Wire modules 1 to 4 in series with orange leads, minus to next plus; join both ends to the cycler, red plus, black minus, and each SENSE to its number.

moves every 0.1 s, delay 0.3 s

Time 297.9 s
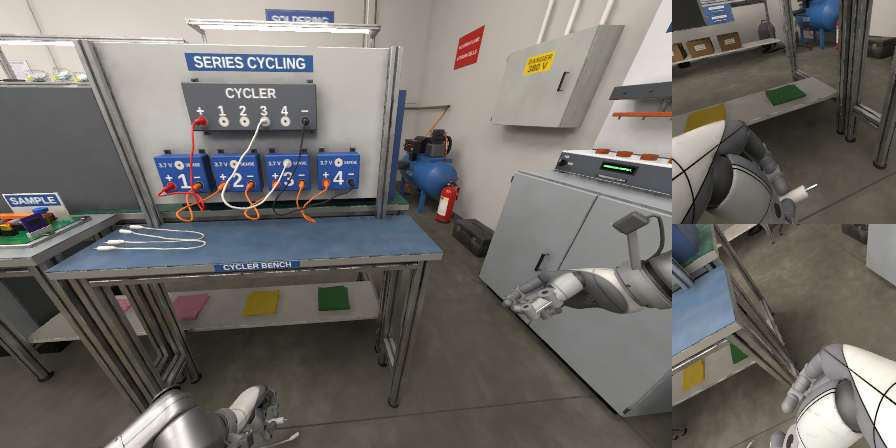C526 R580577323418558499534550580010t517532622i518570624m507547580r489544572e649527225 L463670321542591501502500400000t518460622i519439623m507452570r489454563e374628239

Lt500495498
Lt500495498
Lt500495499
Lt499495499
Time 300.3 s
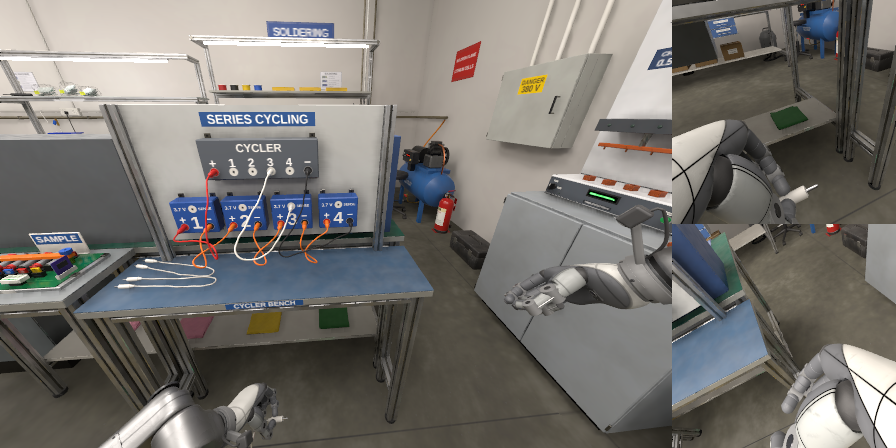C526 R580575323418558499534550580010t517532622i518570624m507547580r489544572e649527224 L463668320542591501502500400000t518460623i520440623m507452571r489454563e374627239

R499478499e500480501 L499479499e500480500
R499480499e500480501 L500480499e500480500
R500480499e500480501 L500480500e500480500
R500478499e500480501 L499478500e500479501
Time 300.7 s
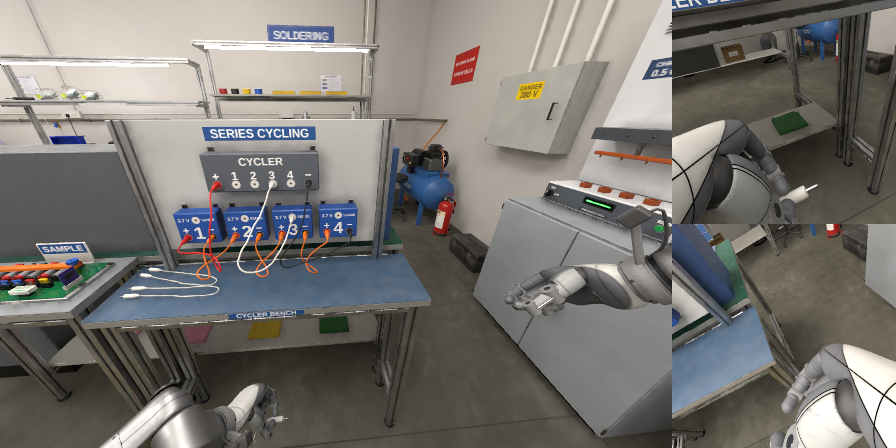C526 R580575323418558499534550580010t517532622i518570624m507547580r489544572e649528224 L463668320542591501502500400000t518460623i520440623m507452571r489454563e374628239

R499478499e500480501 L499478499e500479500
R499479499e500479501 L500479499e500480500
R499479499e500479501 L500480499e500480500
R500478499e500480501 L500479500e500480501
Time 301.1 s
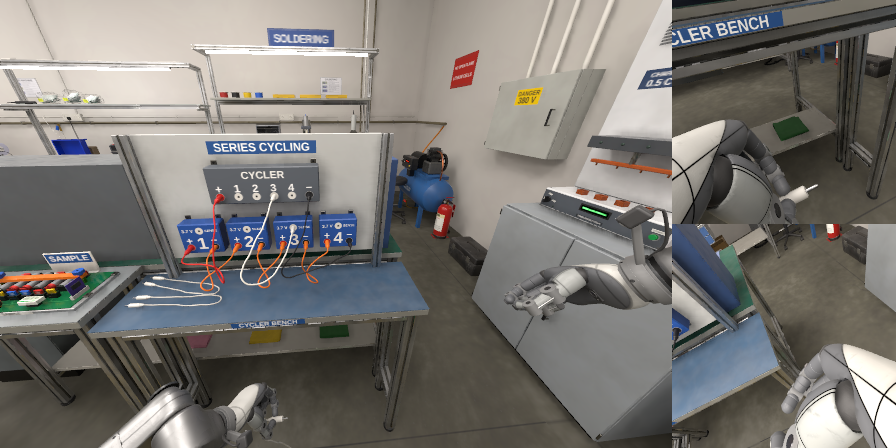C526 R580575323418558499534550580010t517532622i518570624m507547580r489544572e649528224 L463668320542591501502500400000t518460623i520440623m507452571r489454563e374628239

R499479499e500480501 L499479500e500480501
R499481499e500481501 L499481499e500481500
R499483499e501482502 L499484499e501482499
R500487499e501482502 L500487499e502483498
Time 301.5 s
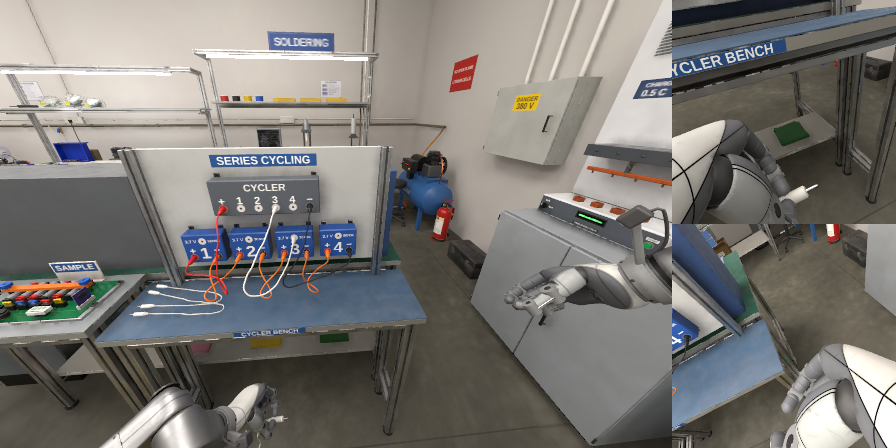C526 R580575323418558499534550580010t517532622i518570624m507547580r489544572e649528224 L463668321542591501502500400000t518460623i520440623m507452571r489454563e374628239

R500492499e500488502 L500492499e501490499
hold
hold
R499498499
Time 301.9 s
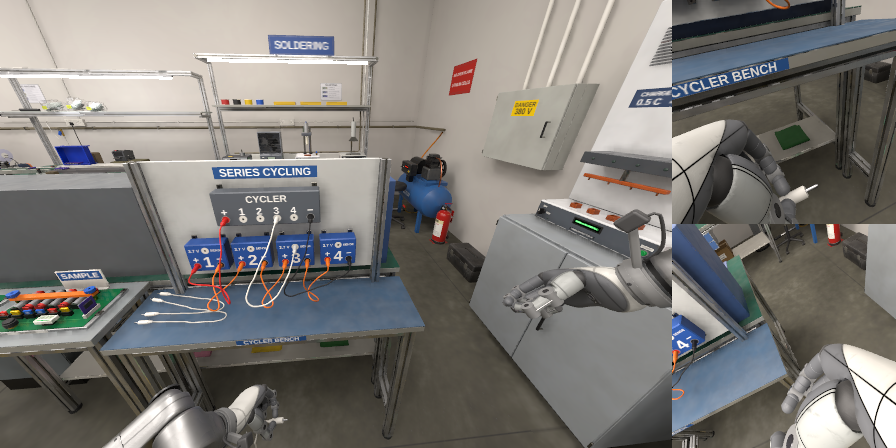C526 R580577323418558499534550580010t517532622i518570624m507547580r489544572e649528224 L463670320542591501502500400000t518460623i520440623m507452571r489454563e374629238

hold
hold
hold
hold
